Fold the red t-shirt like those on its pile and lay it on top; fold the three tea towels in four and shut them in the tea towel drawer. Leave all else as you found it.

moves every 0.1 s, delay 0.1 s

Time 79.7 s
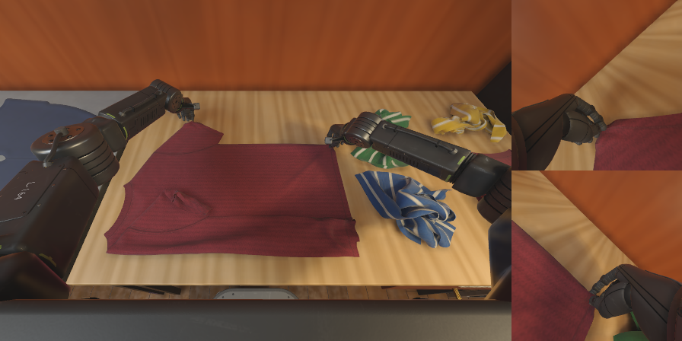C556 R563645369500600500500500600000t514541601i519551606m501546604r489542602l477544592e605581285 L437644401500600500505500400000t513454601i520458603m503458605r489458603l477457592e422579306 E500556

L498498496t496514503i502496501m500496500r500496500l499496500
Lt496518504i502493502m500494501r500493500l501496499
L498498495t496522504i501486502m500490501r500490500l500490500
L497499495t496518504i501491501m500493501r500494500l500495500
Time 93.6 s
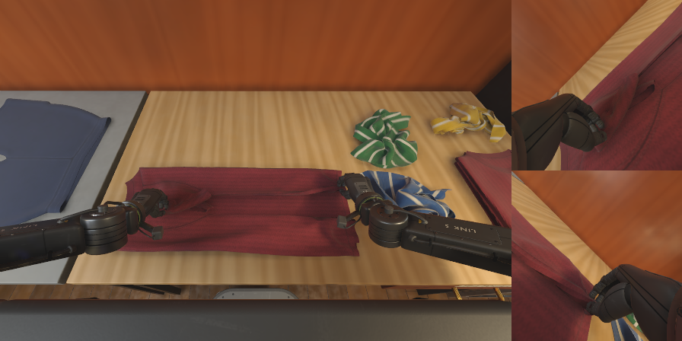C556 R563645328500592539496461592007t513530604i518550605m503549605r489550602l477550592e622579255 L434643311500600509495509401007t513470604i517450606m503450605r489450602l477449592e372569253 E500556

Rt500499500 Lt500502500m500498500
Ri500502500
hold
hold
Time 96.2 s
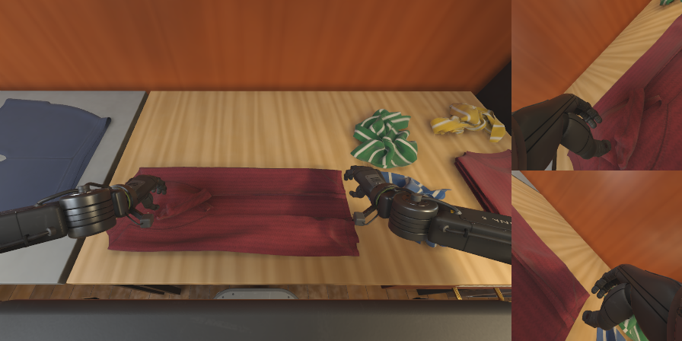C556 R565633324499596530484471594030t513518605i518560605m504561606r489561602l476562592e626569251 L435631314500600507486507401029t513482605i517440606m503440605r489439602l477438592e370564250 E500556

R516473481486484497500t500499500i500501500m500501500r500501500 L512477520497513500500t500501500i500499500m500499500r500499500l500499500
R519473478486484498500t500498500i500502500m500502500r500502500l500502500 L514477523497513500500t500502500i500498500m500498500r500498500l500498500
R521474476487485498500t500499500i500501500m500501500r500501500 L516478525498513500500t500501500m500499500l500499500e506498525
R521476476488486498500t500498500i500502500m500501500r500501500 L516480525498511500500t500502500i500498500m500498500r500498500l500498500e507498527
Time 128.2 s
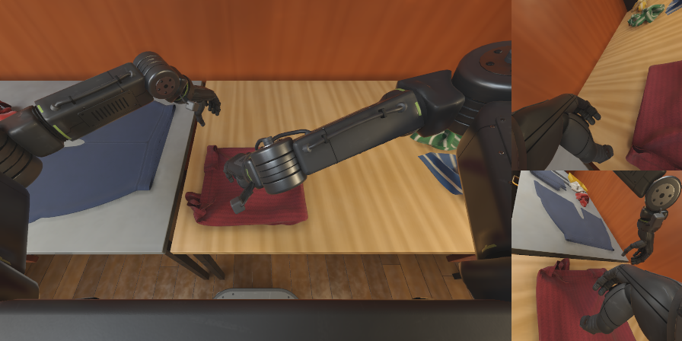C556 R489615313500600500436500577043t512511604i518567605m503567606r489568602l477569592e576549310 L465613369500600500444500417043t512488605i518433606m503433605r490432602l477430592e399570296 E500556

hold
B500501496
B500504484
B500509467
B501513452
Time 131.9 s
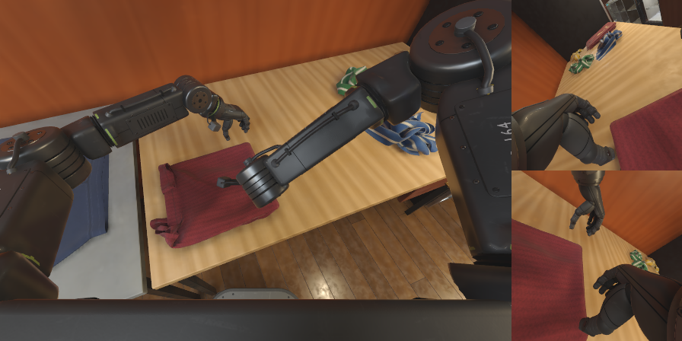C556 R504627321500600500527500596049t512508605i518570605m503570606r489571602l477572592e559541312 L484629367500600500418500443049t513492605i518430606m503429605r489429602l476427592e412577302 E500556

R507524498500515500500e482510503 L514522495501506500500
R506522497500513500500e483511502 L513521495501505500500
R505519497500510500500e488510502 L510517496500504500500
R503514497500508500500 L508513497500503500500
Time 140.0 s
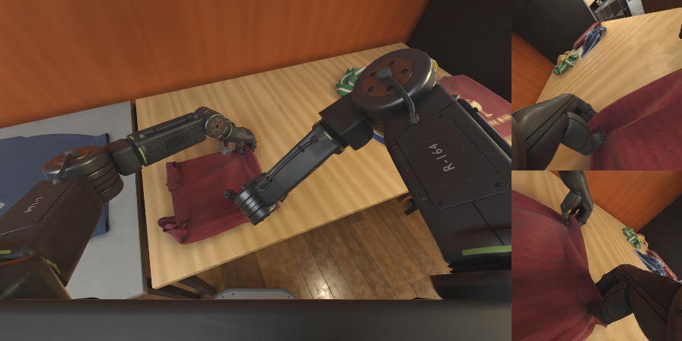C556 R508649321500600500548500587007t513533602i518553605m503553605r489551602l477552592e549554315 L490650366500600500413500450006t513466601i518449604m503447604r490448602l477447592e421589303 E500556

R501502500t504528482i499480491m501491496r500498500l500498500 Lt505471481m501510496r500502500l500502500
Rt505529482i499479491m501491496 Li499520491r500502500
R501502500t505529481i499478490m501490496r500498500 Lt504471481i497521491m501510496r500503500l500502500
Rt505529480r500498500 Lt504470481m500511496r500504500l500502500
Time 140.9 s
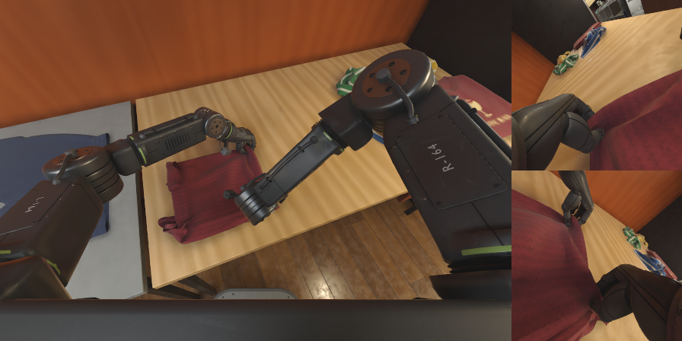C556 R508649321500600501548499587002t514537601i519552605m504552605r489549603l477549592e549555315 L490650366500600500413500451002t514463601i516448605m504449605r489452603l477452592e421589303 E500556

L500504499t505469480i500524489r500503499
Rm500487495r500497499 Lt505468479l500501500
Ri498475488l500499500 Li499524489m501512495r500503499
Rt505532478r500497499 Li499525488l500501500
Ri498474488 Lm501513494r501504499
hold
R501502499m502487494
R501500499r501497499 L500502499
R500497499 L499499498
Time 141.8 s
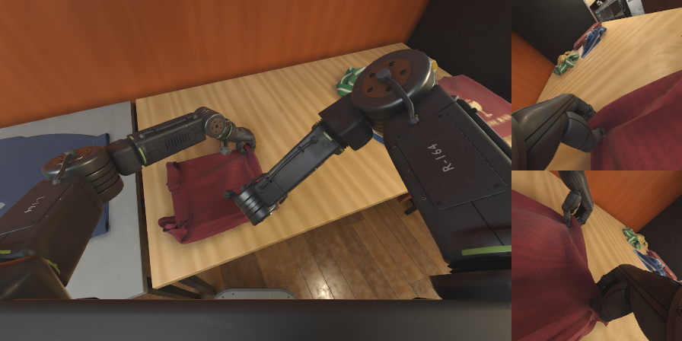C556 R508649321500600501548499587001t514537602i518552606m503551605r489547603l477546592e549554315 L490650367500600500413501450002t515464601i518449605m504450605r489453603l476454592e421589303 E500556

R499491499 L498492498
R497484498 L497485498
R496478497t505533477e500484499 L496478497l500501500
R495475496r500498500l500499500e500479499 L496474497t504467478
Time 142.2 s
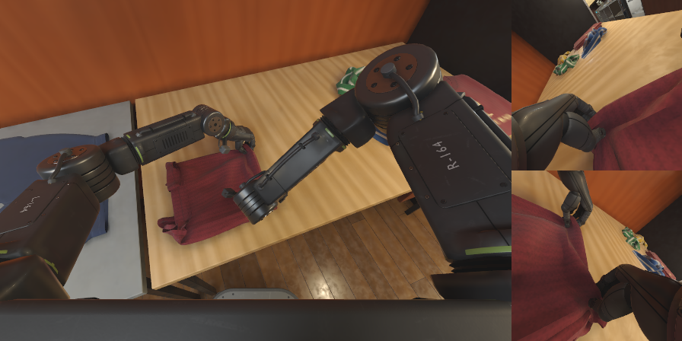C556 R507646320500600500548500587001t514537602i519552606m504551605r490546602l477546592e549553314 L489647366500600500413500450002t515464602i518448605m504450605r489453603l476454592e420588302 E500556

R496474497e499477498 L495472497
R496474497e497476497 L496472497
R496475498e499476497 L496473497i498526488
R496476498e496474496 L496475497
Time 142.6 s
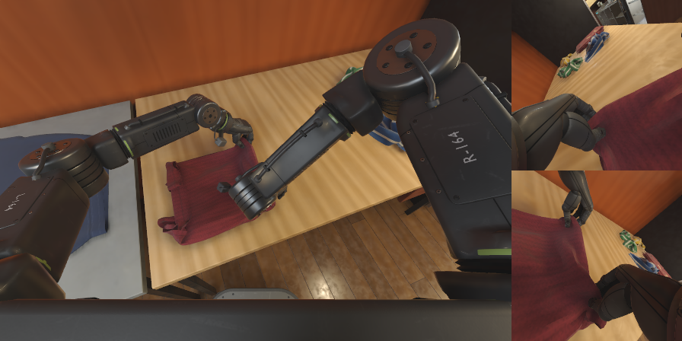C556 R506638319500600500548500587001t514538602i519552606m504551605r490545603l477545592e549546313 L488638365500600500413500450002t515463602i518448606m504450605r489453603l476455592e416584302 E500556

R496480497e493475495 L497479498m500513494
R497485498e492478495 L498484498r500504499
R499491498e493485496 L499490499t505467477
Re497492498 Lm502513494
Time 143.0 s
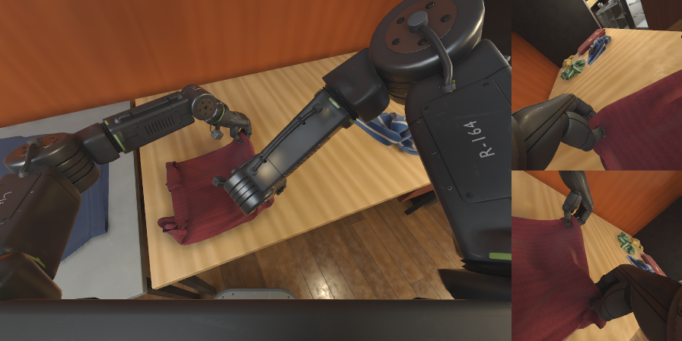C556 R505632319500600500548500587001t514538602i519552606m504551605r490545603l477545592e547538312 L487632365500600500413500450002t514464602i518448606m502450605r489454603l476455592e414581302 E500556

Rm500486494 Li498527487l500501500
hold
Ri498473487
Rr500499500
Ri498473487 Lm500514493
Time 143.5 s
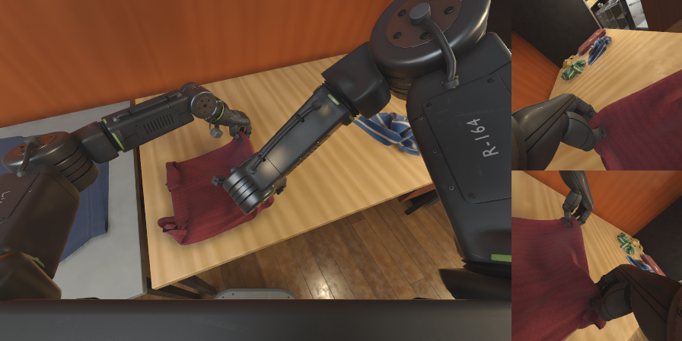C556 R505631319500600500548500587001t513537602i518552606m503550605r490544602l477545592e546536311 L487631365500600500413500450002t515464602i519449606m504450605r489454603l476456592e414580302 E500556

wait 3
R499496499 L499497498
R498493498500499500500 L497493497
R495485497l500499500e497486496 L494485496
R492479496500498500500e496480494 L491478495500499500500
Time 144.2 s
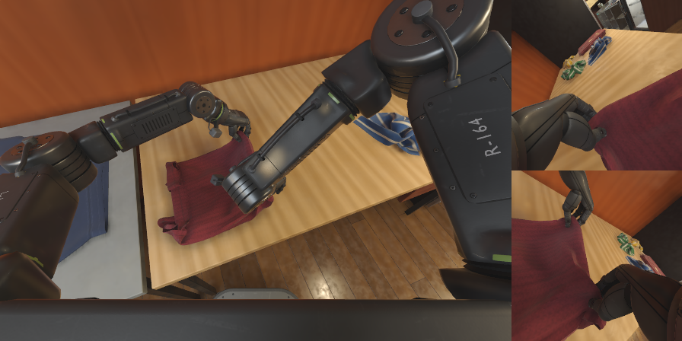C556 R504630319500600500548500588001t513537602i518552606m503550605r490544603l477545592e545535311 L486630364500600500413500450002t516464602i519449606m505450605r489454603l476456592e413580302 E500556

R488471496500498501500e496476492 L487471495
R486467495500497501500e495471489 L484466494
R485464494500497500500e496470488 L483463494500499501500
R485463494500497500500e497472487 L483462493500498501500t504466476
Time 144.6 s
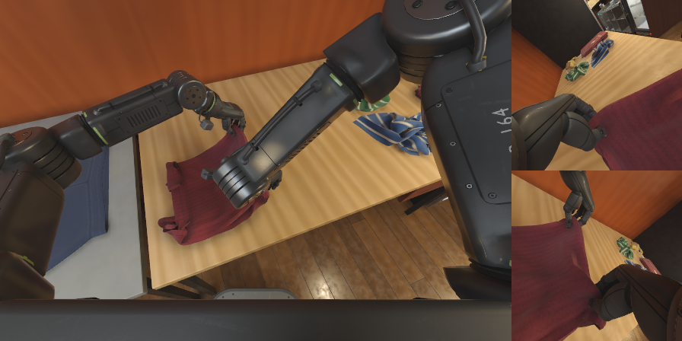C556 R500621318500600500546500589001t514537602i518552606m503550605r490544603l477544592e544528309 L482622363500600500414500450002t516464602i519449606m505450605r489454603l476456592e409576301 E500556

R485462494500497500500e500475488 L483461493
R485462494499497500500e501476488 L483461493500498500500
R485462494499497500500e499474485 L483461493
R486463494500497500500e499475485 L483462493
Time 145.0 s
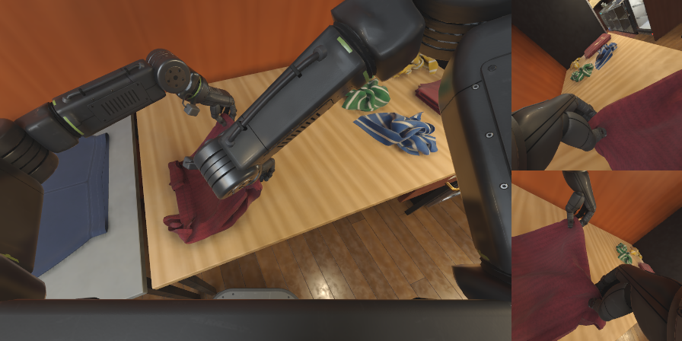C556 R495609316500600500543500590001t514537602i518552606m503550605r490544603l477544592e543519305 L476609361500600500415500448002t516464602i519449606m505450605r489454603l476456592e403571299 E500556

R486465494500497501500e499478486 L484464494500499500500
R488469494500497501500e499479486 L486468494
R491476496e499483488 L489476495500499501500
R494483497 L493483496
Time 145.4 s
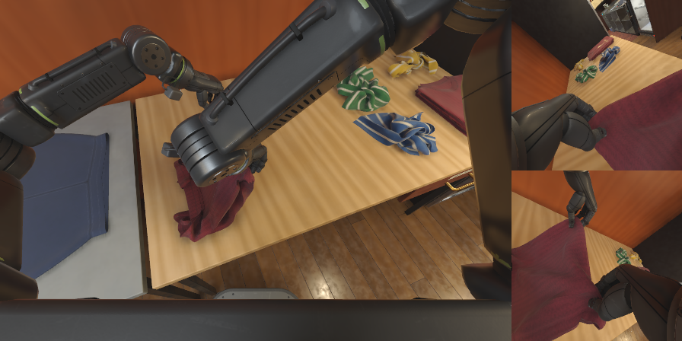C556 R491598315500600500540500592001t514537602i518552606m503550605r490544603l477544592e543511300 L471599360500600500415500447002t516464602i519449606m505450605r489454603l476456592e399566297 E500556

R497490498500499500500 Li497526487
L499494499500499500500
hold
hold
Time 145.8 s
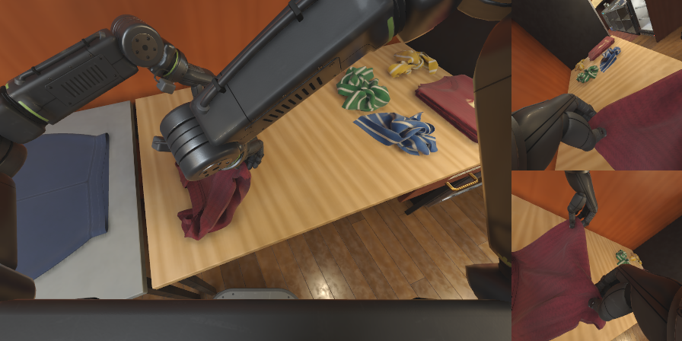C556 R490595314500600500539500592001t514537602i518552606m503550605r490544603l477544592e542508298 L469595359500600500416500446002t516464602i519449606m505450605r489454603l476456592e398564296 E500556

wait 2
R501499499
R501496499e500497501 L501496499e501496501
R501491499e500492501 L501491499e501491501
R501484499e500485501 L501484499e501484501
R501478498e500479501 L501478498e501478501
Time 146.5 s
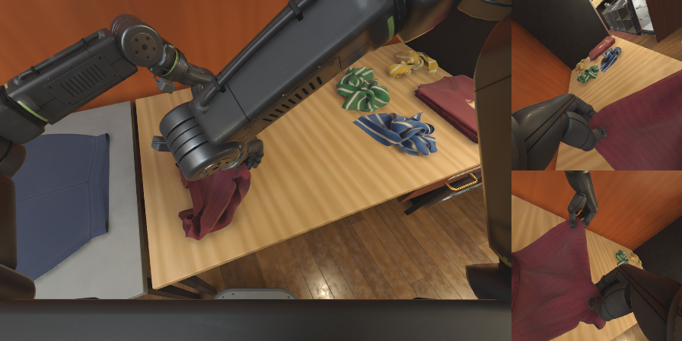C556 R489595314500600500539500592001t514537602i518552606m503550605r490544603l477544592e542508297 L469595359500600500416500446002t516464602i519449606m505450605r489454603l476456592e397564296 E500556

R501472498e501474500 L501471498e501473501
R501466498e503471499 L501466498e502470502
R502465499e503470499 L501465499e502470502
R502466499e503470499 L501466499e502470502
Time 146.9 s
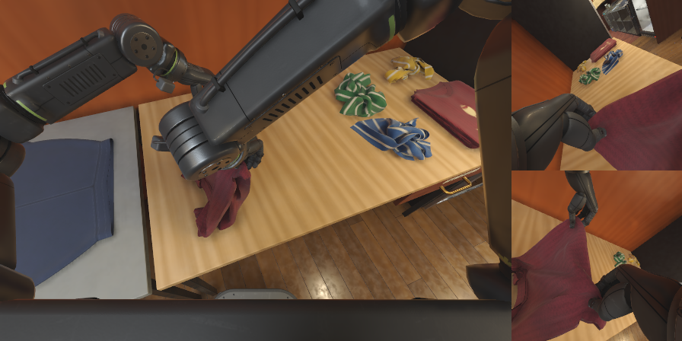C556 R489595314500600500539500592001t514537602i518552606m503550605r490544603l477544592e543508297 L469595359500600500416500446002t516464602i519449606m505450605r489454603l476456592e397563296 E500556

R501470499e501472500 L501469499e502471502
R501471499e501473501 L501471499e502472501
R501471499e500473501 L501471499e502472501
R501472499e500473501 L501471499e502472501
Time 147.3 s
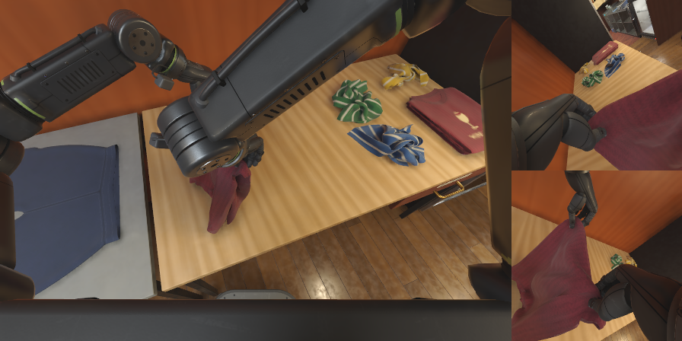C556 R489593314500600500539500592001t514537602i518552606m503550605r490544603l477544592e543507297 L469593359500600500416500446002t516464602i519449606m505450605r489454603l476456592e397563296 E500556

R501471498e500473501 L501471499e502472501
R501470498e501472501 L501470499e502472501
R501469498e501472501 L501469499e502471501
R502471499e500472501 L501471498e502471501
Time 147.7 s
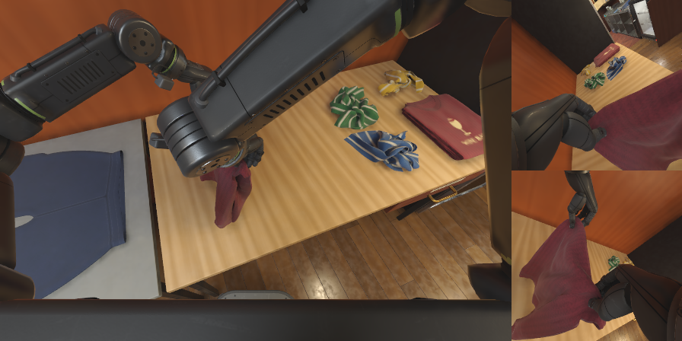C556 R489593314500600500539500592001t514537602i518552606m503550605r490544603l477544592e543507297 L469593359500600500416500446002t516464602i519449606m505450605r489454603l476456592e397563296 E500556

R502470499e500471501 L501470498e502470501
R501471499e500471501 L501470499e501470501
R501470499e500471501 L501469499e502470502
R501470499e500472501 L501470499e502471501
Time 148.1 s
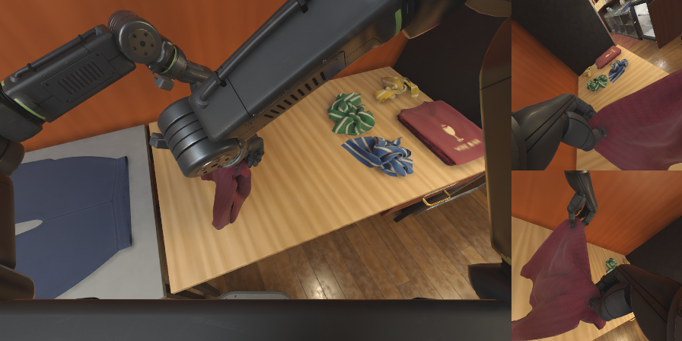C556 R490594314500600500539500592001t514537602i518552606m503550605r490544603l477544592e543508297 L469594359500600500416500446002t516464602i519449606m505450605r489454603l476456592e397563296 E500556

R501470498e500472501 L502470498e502471501
R501470498e500472501 L502470498e502471501
R501471498e500472501 L501470498e502471501
R501474499e499473501 L501473499e501472501
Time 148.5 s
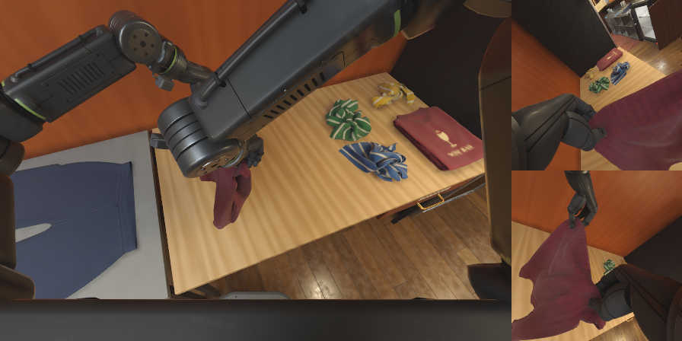C556 R489594314500600500539500592001t514537602i518552606m503550605r490544603l477544592e543508297 L469594359500600500416500446002t516464602i519449606m505450605r489454603l476456592e397563296 E500556

R502479499e498477502 L501478499e501476501
R501485499e498484502 L501485499e502483501
hold
hold
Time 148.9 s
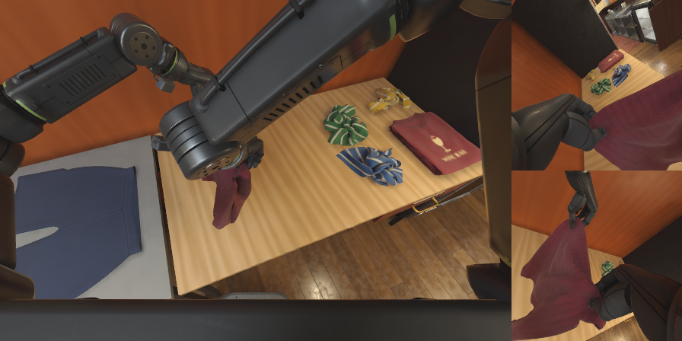C556 R489595314500600500539500592001t514537602i518552606m503550605r490544603l477544592e542508297 L469595359500600500416500446002t516464602i519449606m505450605r489454603l476456592e397563296 E500556

hold
R502498498
hold
hold
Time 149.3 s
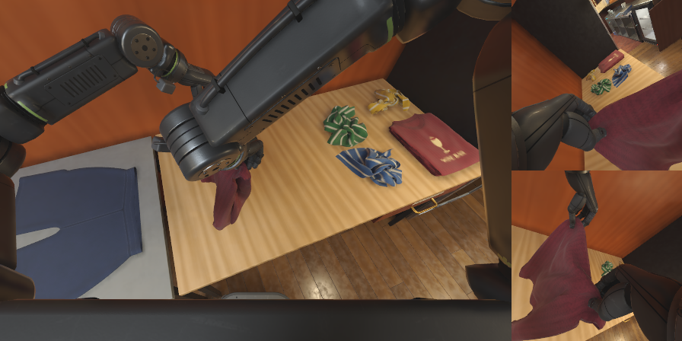C556 R489595314500600500539500592001t514537602i518552606m503550605r490544603l477544592e542508297 L469595359500600500416500446002t516464602i519449606m505450605r489454603l476456592e397564296 E500556

hold
hold
hold
hold
hold
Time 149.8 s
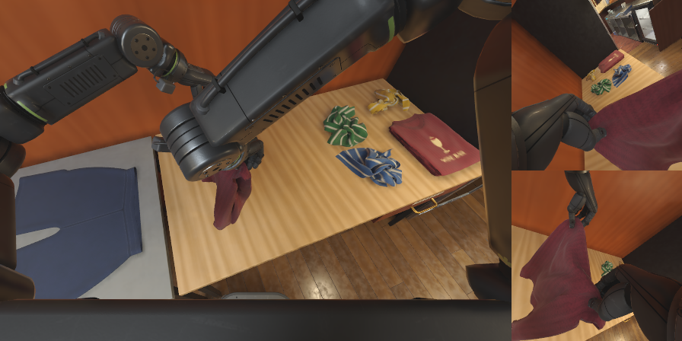C556 R490595314500600500539500592001t514537602i518552606m503550605r490544603l477544592e542508297 L469595359500600500416500446002t516464602i519449606m505450605r489454603l476456592e397564296 E500556

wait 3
R502499499
R503499501500499500500 L501499500500499500500
R504499502500498500500e503498499 L501498501500498500500
R506499504500497499500e504495497 L501498502500496500500
R508498507500495499500e505492495 L501498503500495500500
